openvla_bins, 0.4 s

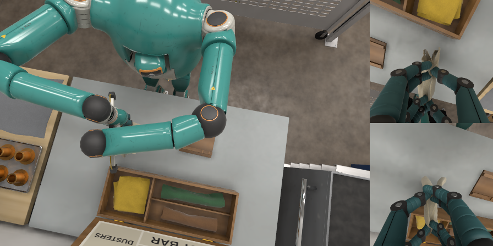R -234 -1 779, 0 16 99, 99 -11 2, 0, tips 0 -8 144, 12 -8 142, -12 3 146. L -231 93 762, 0 17 99, -99 11 -2, 0, tips 0 7 142, 12 -7 144, -12 -6 143. Base. Camera 1804, 0 -17 -99

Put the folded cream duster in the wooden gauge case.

123 133 118 128 122 87 0 128 128 128 128 128 128 128 128 128 142 130 118 128 121 87 1 128 127 128 128 129 128 128 128 128 128 128 128
